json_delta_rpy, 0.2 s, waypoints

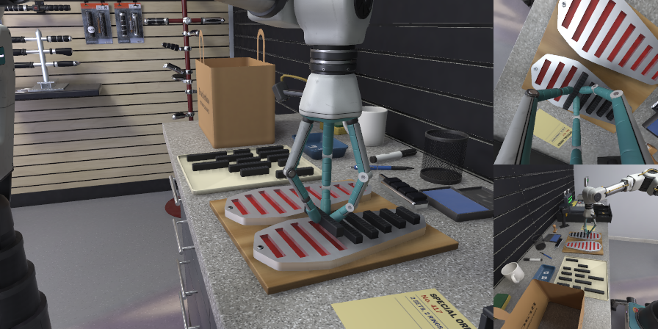R 619 -313 57, 0 0 -100, 98 20 0, 13, tips 0 -12 199, 10 8 199, -11 8 199. Base. Camera 432 -833 323, 13 94 -33, 99 -14 -1

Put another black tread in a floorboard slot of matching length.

{"arm": {"position": {"x": 1.2, "y": -2.3, "z": -7.5}, "rotation": {"roll": -0.3, "pitch": -0.2, "yaw": -0.8}, "grip": 0.00, "thumb": {"thumb_x": 0.0, "thumb_y": 15.9, "thumb_z": -6.0}, "index": {"index_x": -6.1, "index_y": -10.2, "index_z": -3.6}, "middle": {"middle_x": 7.3, "middle_y": -10.4, "middle_z": -4.1}}}
